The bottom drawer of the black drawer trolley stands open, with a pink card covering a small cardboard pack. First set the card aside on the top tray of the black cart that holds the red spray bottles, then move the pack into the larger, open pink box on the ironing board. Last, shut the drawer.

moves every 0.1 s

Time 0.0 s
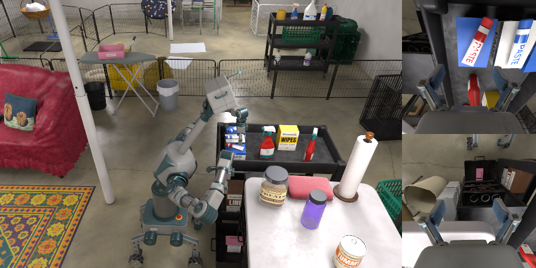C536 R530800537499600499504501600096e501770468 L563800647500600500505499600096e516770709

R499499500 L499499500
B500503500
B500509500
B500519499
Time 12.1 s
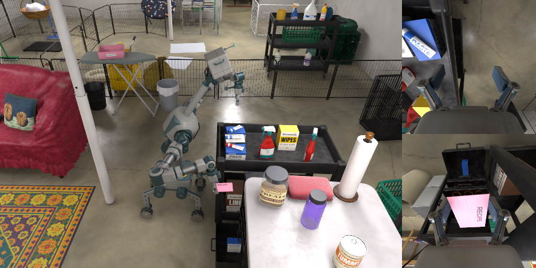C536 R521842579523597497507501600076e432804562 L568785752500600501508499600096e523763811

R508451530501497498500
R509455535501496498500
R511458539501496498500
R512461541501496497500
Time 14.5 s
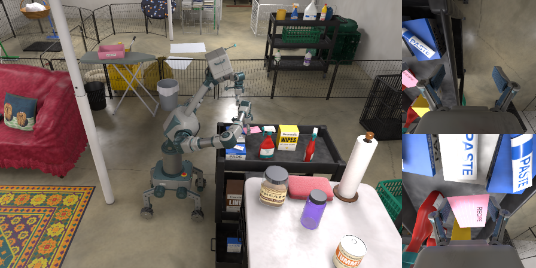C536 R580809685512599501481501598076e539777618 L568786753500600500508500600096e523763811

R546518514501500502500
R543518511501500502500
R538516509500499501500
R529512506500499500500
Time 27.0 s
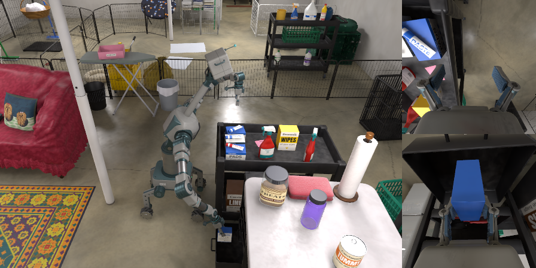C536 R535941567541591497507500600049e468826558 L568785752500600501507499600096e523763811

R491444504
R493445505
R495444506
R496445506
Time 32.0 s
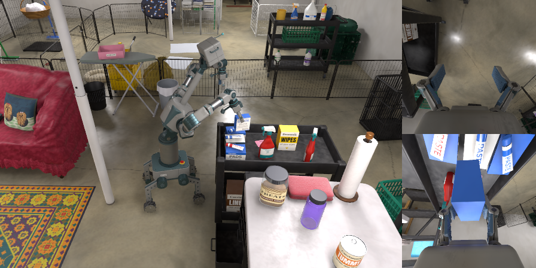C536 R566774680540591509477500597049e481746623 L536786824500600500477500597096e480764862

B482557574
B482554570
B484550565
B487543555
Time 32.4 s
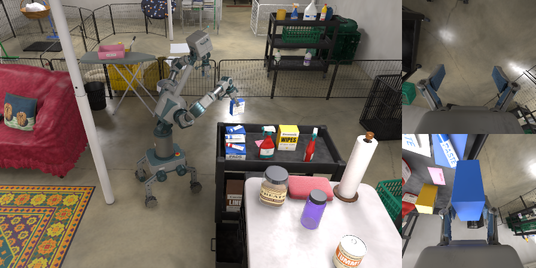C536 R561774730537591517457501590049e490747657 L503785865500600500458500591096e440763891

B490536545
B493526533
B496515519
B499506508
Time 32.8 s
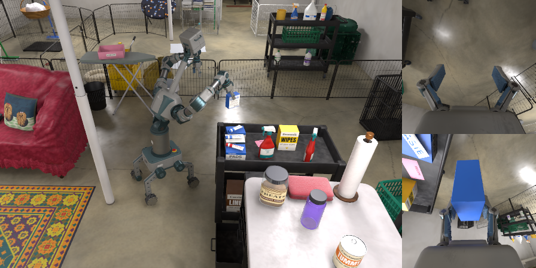C536 R556774751536591520450501587049e492748675 L486786881500600500451500587096e418763902

B503507510
B507516522
B510528535
B512538547
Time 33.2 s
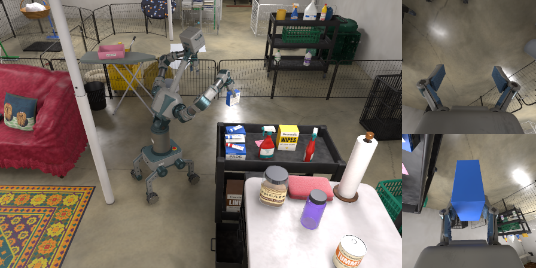C536 R557775769533591524443499582049e496747687 L478785892499600502444498583096e408763909

B514546557
B516551565
B517554570
B517555573
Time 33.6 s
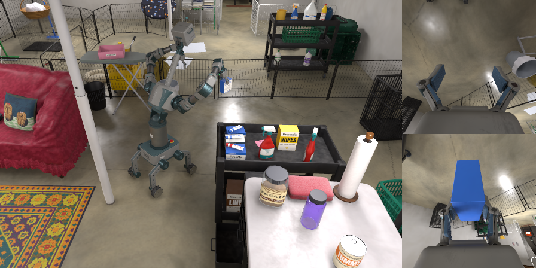C536 R545774824528591529428500569049e503746729 L442786929500600500428500570096e372764930

B517555575
B516553573
B515551569
B514547562
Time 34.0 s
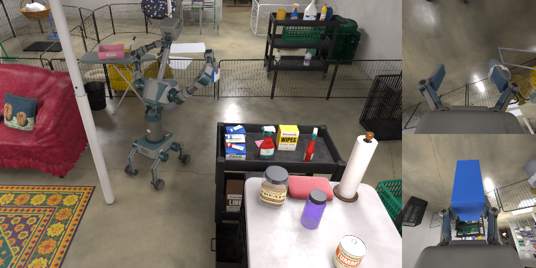C536 R523774876521591534415500552049e502747775 L400786957500600500415500553096e332763942

B513540553
B511531542
B507522530
B504512517
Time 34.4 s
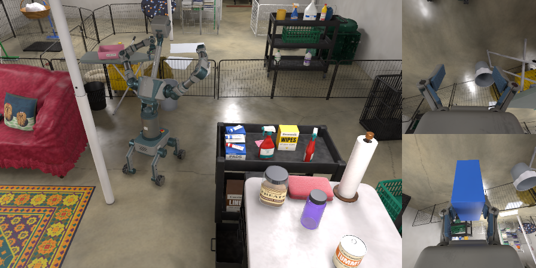C536 R505774902517591536409501542049e497747802 L374786968500600500409500542096e306763946

B503504508
B506503511
B513508521
B521514533
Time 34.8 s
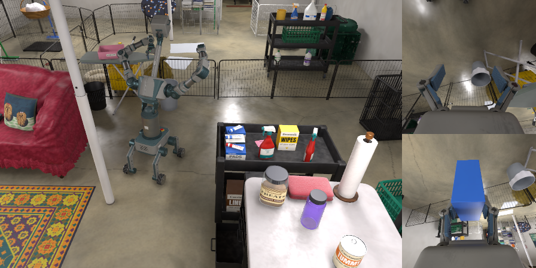C536 R505775908515591538408499538049e497748811 L371785969499600501408499539096e300763946

B528520545
B534524556
B539527563
B542528569
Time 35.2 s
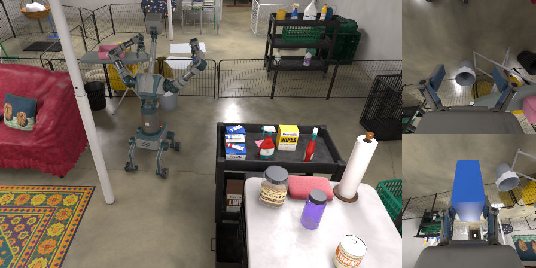C536 R481774951508591540402500520049e494746848 L338785986500600500402500521096e277764949

B544530574
B544531577
B544531576
B543530574
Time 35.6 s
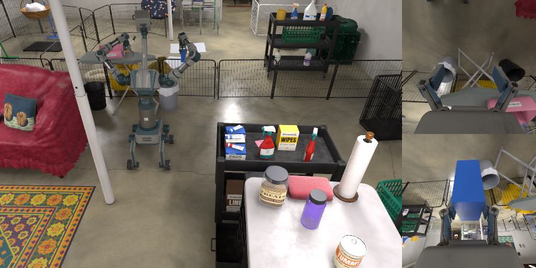C536 R444774996499591540400500497049e480747897 L297785997500600500400500498096e246764947

B541528569
B538525563
B532521554
B526518545
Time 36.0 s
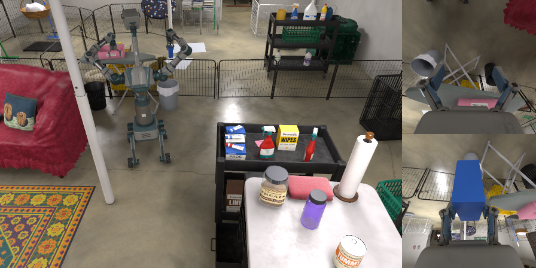C536 R408774999492592540402500479049e461747936 L264786999500600500402500480096e222763940

B520513534
B513508522
B506504511
B505500507
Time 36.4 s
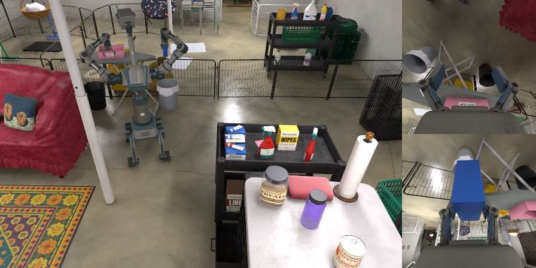C536 R396774999490591539403500474049e452747949 L253786998500600500403500475096e213763936

B510498515
B518497527
B526497539
B534497549
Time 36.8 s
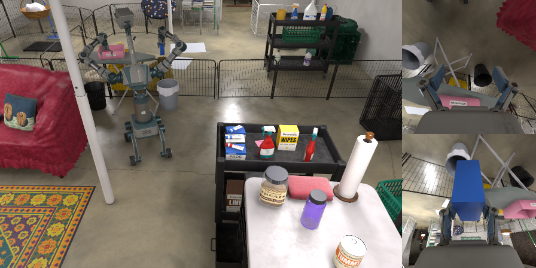C536 R385775999486591538406500466049e446747965 L245785998499600500405499467096e209763933

B540496558
B545495566
B548495571
B550495575
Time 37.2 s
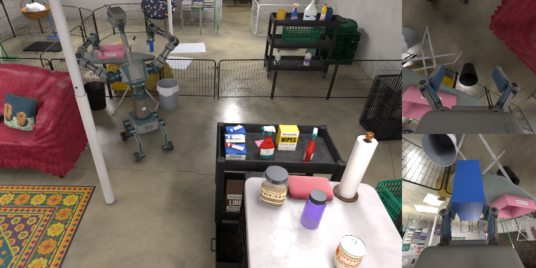C536 R346775999478591534416500446049e426747999 L219785995499600500415499447096e199763924

B552495577
B552496578
B550496574
B547496569
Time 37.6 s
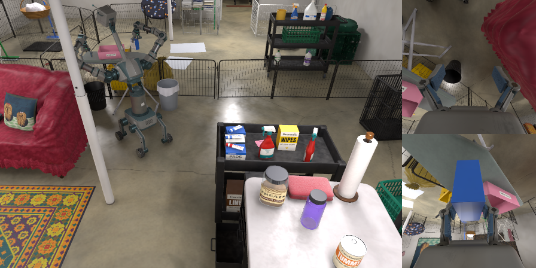C536 R305775999472592529428500430049e392747999 L196786986500600500428499431096e190764912

B543495564
B538496557
B531496547
B524497536
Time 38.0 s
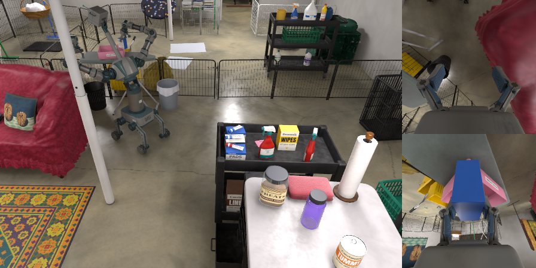C536 R265775999467592523442500418049e363747999 L177786975500600500442500419096e185763902

B516498525
B508499513
hold
hold
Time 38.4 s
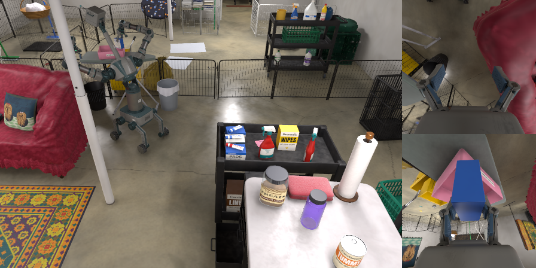C536 R258774999466591522445500416049e354747999 L174785972500600500445500417096e185763898

hold
hold
hold
hold
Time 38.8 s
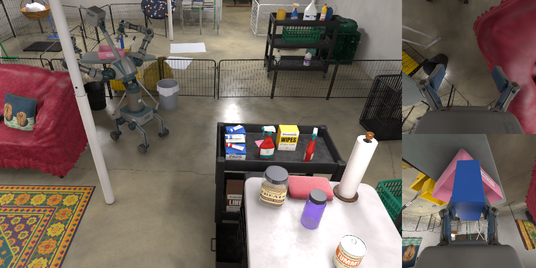C536 R258774999466591522445500416049e354747999 L174785972500600500444500417096e185763899

R499498500
R490499506500502500500e484500509
R478500514500505500500e473498513
R468501520500506500500e462497515
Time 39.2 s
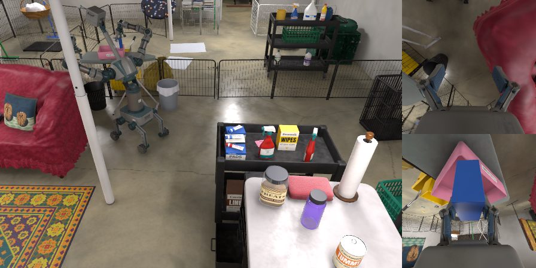C536 R252775999467592524441500419049e349747999 L174785972499600500444499417096e185763899

R463500524501507500500e455497515
R460500526501508501500e451502517
R459501526500509501500e450505516
R461508525500508501500e452508515
